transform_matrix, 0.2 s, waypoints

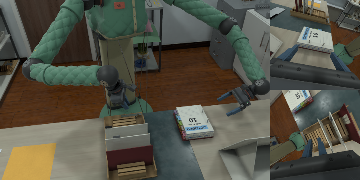R 781 -247 274, -7 35 -93, 87 -44 -23, 18. L 857 282 127, -23 -81 -54, -96 27 0, 110. Base. Camera 1575 -504 1012, -74 28 -62, 38 92 -3
right matrix: 0.496 0.865 -0.072 0.781 0.825 -0.444 0.350 -0.247 0.271 -0.233 -0.934 0.274; gripper: 0.018
left matrix: -0.141 -0.964 -0.227 0.857 -0.522 0.267 -0.810 0.282 0.841 0.004 -0.541 0.127; gripper: 0.110
base: 0.000 0.000 0.000

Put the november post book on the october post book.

right matrix: 0.391 0.920 -0.040 0.798 0.899 -0.371 0.233 -0.285 0.199 -0.127 -0.972 0.281
left matrix: -0.142 -0.964 -0.227 0.857 -0.522 0.267 -0.810 0.283 0.841 0.004 -0.541 0.127
